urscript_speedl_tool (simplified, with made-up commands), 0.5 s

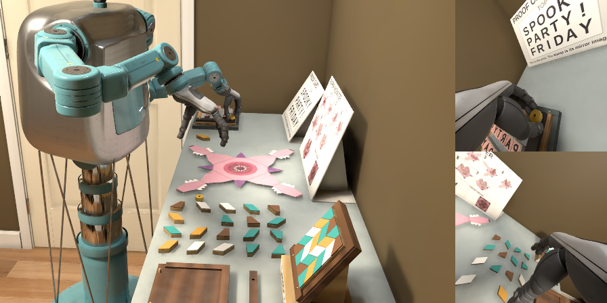R -53 476 1250, 0 100 0, 96 0 -28, 96, tips 15 -12 123, 21 106 124, 4 106 125. L 34 679 2047, 0 100 -1, -67 0 -75, 27, tips 15 -26 124, 24 -69 125, 6 -68 125. Base. Camera 733, 1 38 93, 100 -3 0

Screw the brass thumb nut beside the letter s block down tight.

right: speedl(in_tool([0.000, 0.000, 0.000, 0.00, 0.00, 0.00]), a=5)
right: rq_move(0)
right: set_thumb([0.000, 0.000, 0.000])
right: set_index([0.000, 0.000, 0.000])
right: set_middle([0.000, 0.000, 0.000])
left: speedl(in_tool([0.000, 0.001, -0.001, 0.00, 0.00, -1.00]), a=5)
left: rq_move(206)
left: set_thumb([0.000, 0.004, 0.000])
left: set_index([0.000, 0.006, 0.000])
left: set_middle([0.000, 0.013, 0.002])
set_base([0.000, 0.000, 0.000])
